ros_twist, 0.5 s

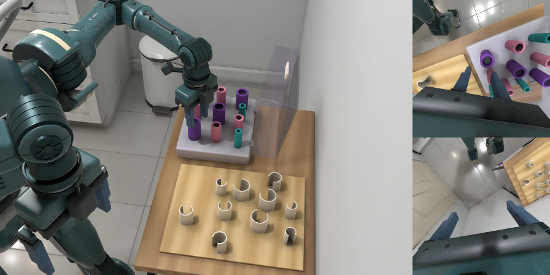R 404 -103 443, 0 0 -100, 0 100 0, 110. L 250 458 135, 0 0 -100, 18 98 0, 44. Base. Camera 765 -342 1040, -36 59 -72, 86 52 0

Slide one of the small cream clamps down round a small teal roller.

right_twist: {linear: {x: 0.000, y: 0.000, z: 0.000}, angular: {x: 0.00, y: 0.00, z: 0.00}}
right_gripper: {position: 0.110}
left_twist: {linear: {x: 0.117, y: -0.085, z: -0.018}, angular: {x: 0.00, y: 0.01, z: -1.63}}
left_gripper: {position: 0.039}
cmd_vel: {linear: {x: 0.000, y: 0.000}, angular: {z: 0.000}}
